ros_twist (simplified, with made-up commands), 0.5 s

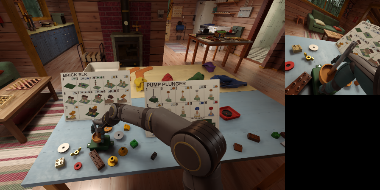R 437 334 853, -21 23 -95, 74 67 0, 68, tips 13 -1 104, 20 79 105, 5 80 106. Base. Head -5 34. Camera 28 152 1356, 83 -7 -56, -9 -100 0

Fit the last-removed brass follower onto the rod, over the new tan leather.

twist: {linear: {x: -0.006, y: -0.004, z: 0.156}, angular: {x: 0.01, y: 0.00, z: 0.11}}
gripper: {position: 0.043}
thumb: {thumb_x: 0.002, thumb_y: 0.026, thumb_z: 0.000}
index: {index_x: 0.000, index_y: -0.019, index_z: 0.000}
middle: {middle_x: 0.000, middle_y: -0.020, middle_z: -0.002}
cmd_vel: {linear: {x: 0.000, y: 0.000}, angular: {z: 0.000}}
head: {pan: 0.00, tilt: 0.00}
